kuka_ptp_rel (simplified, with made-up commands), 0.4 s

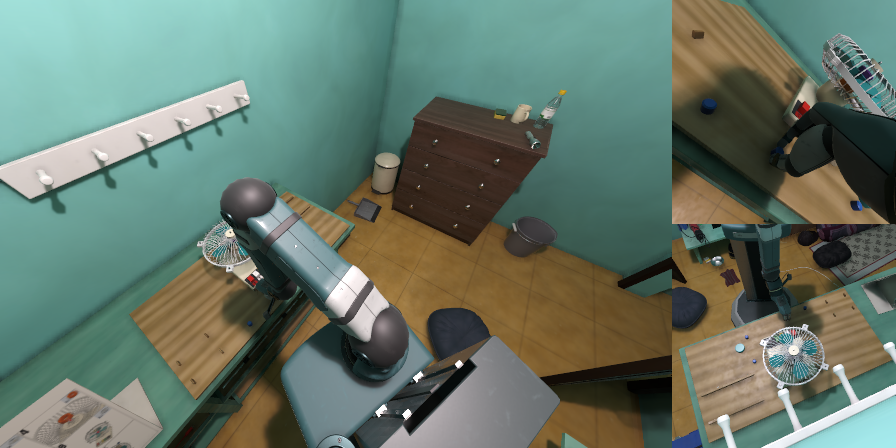R joints -21 53 133 -43 0, 435 162 811, 0 0 -100, 93 36 0, 3, tips 15 34 124, 16 61 125, 6 44 67. Torso joints 718. Base. Camera 5 132 1666, 54 -35 -77, -54 -84 0

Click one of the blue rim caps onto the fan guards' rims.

PTP_REL {A1 -0.46, A2 -12.03, A3 2.43, A4 9.60, A5 -0.02}
GRIP(0.0)
SET_middle({middle_x 0.0, middle_y 0.0, middle_z -1.3})
